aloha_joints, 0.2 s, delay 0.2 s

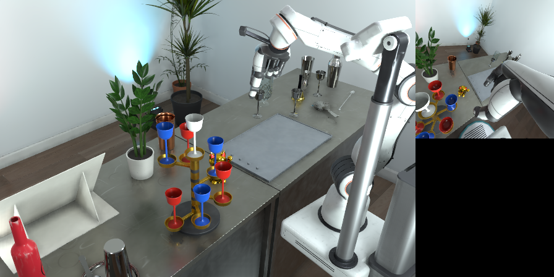R joints -51 -25 96 -79 120 50, 377 173 533, 16 18 -97, 71 -70 -1, 47, tips 21 19 177, 22 113 178, 9 62 106, -14 57 94, -30 55 85. Torso joints 585. Base. Camera -532 1072 1115, 67 -52 -53, -61 -79 0
[-0.891, -0.430, 1.670, -1.377, 2.098, 0.879, 0.34, 0.021, 0.019, 0.177, 0.022, 0.113, 0.178, 0.009, 0.062, 0.106, -0.014, 0.057, 0.094, -0.030, 0.055, 0.085, 0.585, 0.000, 0.000, 0.000]

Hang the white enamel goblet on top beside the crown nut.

done
